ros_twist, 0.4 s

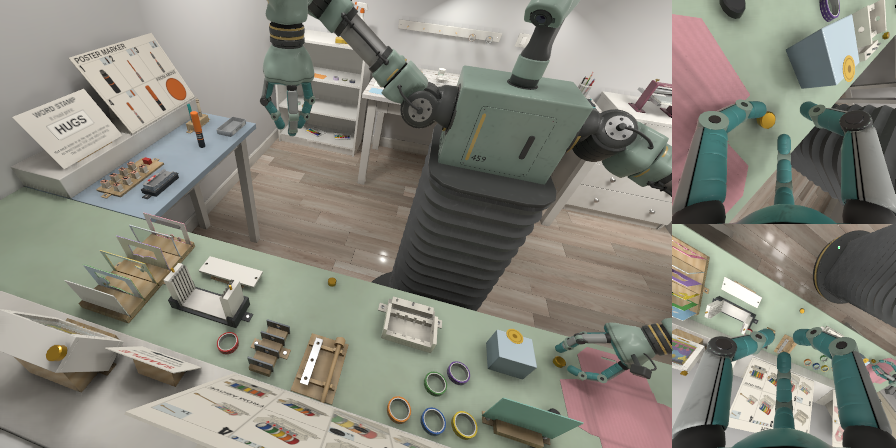R 322 -467 440, 0 0 -100, 0 100 0, 26, tips 0 -21 147, 18 10 146, -18 10 146. L 410 250 50, 7 -68 -73, 8 -73 68, 45, tips 0 29 146, 27 -16 146, -27 -15 146. Base. Camera 893 -221 742, -71 -16 -68, -28 96 6

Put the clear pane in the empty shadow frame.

right_twist: {linear: {x: 0.000, y: 0.000, z: 0.000}, angular: {x: 0.00, y: 0.00, z: 0.00}}
right_gripper: {position: 0.026}
right_thumb: {thumb_x: 0.000, thumb_y: 0.000, thumb_z: 0.000}
right_index: {index_x: 0.000, index_y: 0.000, index_z: 0.000}
right_middle: {middle_x: 0.000, middle_y: 0.000, middle_z: 0.000}
left_twist: {linear: {x: 0.001, y: 0.002, z: -0.006}, angular: {x: 0.69, y: 0.05, z: 0.02}}
left_gripper: {position: 0.044}
left_thumb: {thumb_x: 0.000, thumb_y: 0.000, thumb_z: 0.000}
left_index: {index_x: 0.000, index_y: 0.000, index_z: 0.000}
left_middle: {middle_x: 0.000, middle_y: 0.000, middle_z: 0.000}
cmd_vel: {linear: {x: 0.000, y: 0.000}, angular: {z: 0.000}}
